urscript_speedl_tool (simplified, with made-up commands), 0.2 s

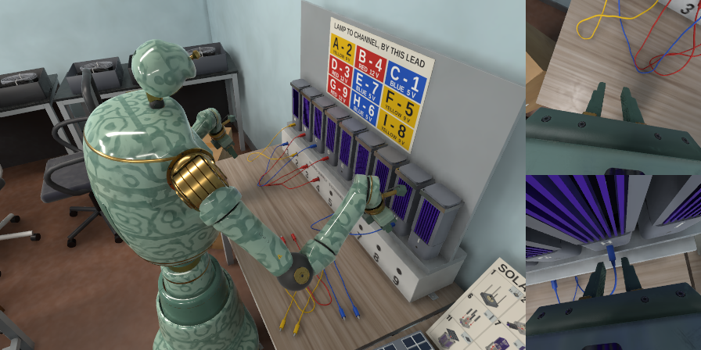R 331 793 716, 44 88 18, 37 0 -93, 28. L -180 825 1188, 32 93 19, 53 0 -85, 28. Base. Camera 981, -4 63 78, 100 6 0

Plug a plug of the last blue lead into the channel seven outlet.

right: speedl(in_tool([-0.127, 0.021, -0.104, -0.24, 0.01, 0.45]), a=5)
right: rq_move(190)
left: speedl(in_tool([0.000, 0.000, 0.000, 0.00, 0.00, 0.00]), a=5)
left: rq_move(190)
set_base([0.000, 0.000, 0.00])
